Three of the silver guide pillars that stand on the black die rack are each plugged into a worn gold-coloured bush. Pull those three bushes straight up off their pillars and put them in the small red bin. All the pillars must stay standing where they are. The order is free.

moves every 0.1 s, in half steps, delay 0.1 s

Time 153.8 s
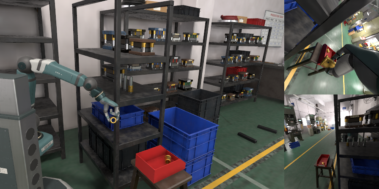C516 R465622520507597478597498523012t514533624i515575625m506545562e349547526

R631582463516526491500
R633582471516522491500t503522492i503474493
R632584475516520491500
R632586481516518491500
R628588484516518491500
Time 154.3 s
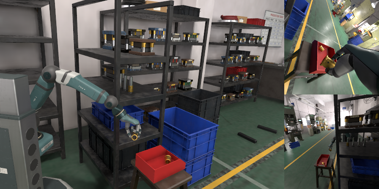C516 R497643512508599491600492500012t514533624i515575625m506545562e383559522

R624592485516518491500
R615596488515518494500
R593596492514516496500
R571590493514514498500
R548578493512512499500
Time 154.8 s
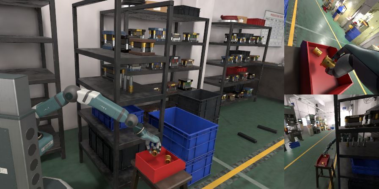C516 R527666509511599503598490484012t514533624i515575625m506545562e410585518

R532566496508510500500
R520552497506506500500
R514538498504506501500
R508520498
hold
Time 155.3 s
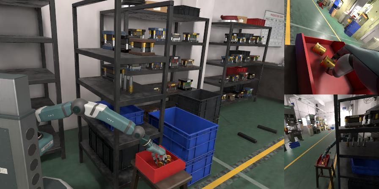C516 R535682509510599509597492475012t514533624i515575625m506545562e418602517

R500498500499500498500
hold
hold
R500500500t503517494i503481495
Rt501506498i501493499
Rt500499500i500501500
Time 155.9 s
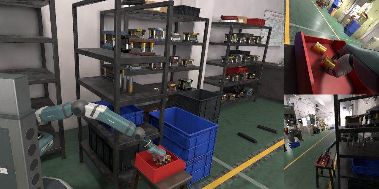C516 R535683508511599509596492475012t514533624i515575625m506545562e418603517

Rt499497500i499503500
Rt500496500i500505500
Rt500475500i500517500m500499505
Rt500477500i500515500m500499506
Rt501482500i500510500m500501507
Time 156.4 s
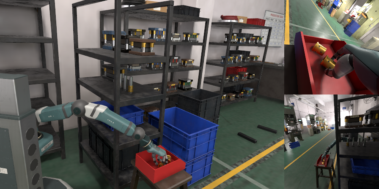C516 R535683508511599509596492475023t514525624i515583625m506544563e418603517

Ri500498500m500500506
Ri500494500m500500506
Ri500494500m500499504
hold
Rm500500501
